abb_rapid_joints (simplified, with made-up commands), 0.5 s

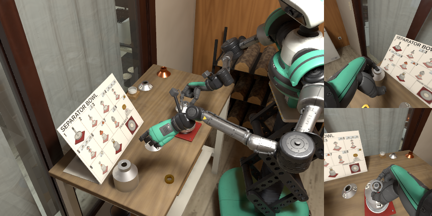R joints 49 30 -75 119 2 -99 138, 461 -28 969, 48 37 -80, 61 -79 0, 23, tips 14 20 124, 15 72 125, 6 44 66, -10 42 59, -22 41 53. L joints 59 64 -63 105 36 -52 107, 600 265 1035, 42 -47 -77, -75 -67 0, 34, tips 15 -13 124, 15 -80 125, 6 -43 74, -10 -40 66, -22 -39 59. Torso joints 337. Base. Camera 493 1097 1846, 5 -78 -63, -100 -6 -2
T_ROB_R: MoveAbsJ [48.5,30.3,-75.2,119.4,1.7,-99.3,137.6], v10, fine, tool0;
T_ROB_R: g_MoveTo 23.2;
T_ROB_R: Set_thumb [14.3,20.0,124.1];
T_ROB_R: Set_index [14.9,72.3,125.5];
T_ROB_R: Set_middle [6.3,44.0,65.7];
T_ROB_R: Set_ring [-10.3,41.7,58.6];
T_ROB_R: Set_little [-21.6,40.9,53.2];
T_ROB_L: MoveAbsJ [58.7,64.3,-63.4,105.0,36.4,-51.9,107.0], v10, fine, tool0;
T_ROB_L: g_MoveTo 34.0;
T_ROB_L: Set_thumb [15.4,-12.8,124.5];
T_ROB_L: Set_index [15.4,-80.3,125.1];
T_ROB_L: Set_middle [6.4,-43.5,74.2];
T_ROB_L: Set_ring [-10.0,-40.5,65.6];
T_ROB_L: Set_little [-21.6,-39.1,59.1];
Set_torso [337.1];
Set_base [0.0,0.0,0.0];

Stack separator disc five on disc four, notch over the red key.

T_ROB_R: MoveAbsJ [46.8,30.3,-78.4,115.9,-1.2,-95.5,140.7], v80, fine, tool0;
T_ROB_R: g_MoveTo 8.3;
T_ROB_R: Set_thumb [14.7,25.5,123.2];
T_ROB_R: Set_index [15.4,67.0,124.6];
T_ROB_R: Set_middle [6.3,44.5,65.0];
T_ROB_R: Set_ring [-10.4,41.7,58.5];
T_ROB_R: Set_little [-21.2,40.9,53.3];
T_ROB_L: MoveAbsJ [58.7,64.4,-63.3,105.1,36.5,-51.9,107.0], v10, fine, tool0;
T_ROB_L: g_MoveTo 34.2;
T_ROB_L: Set_thumb [15.6,-12.3,124.5];
T_ROB_L: Set_index [15.4,-80.7,125.1];
T_ROB_L: Set_middle [6.4,-43.5,74.3];
T_ROB_L: Set_ring [-10.0,-40.4,65.2];
T_ROB_L: Set_little [-21.1,-38.4,58.4];
Set_base [0.0,0.1,0.0];
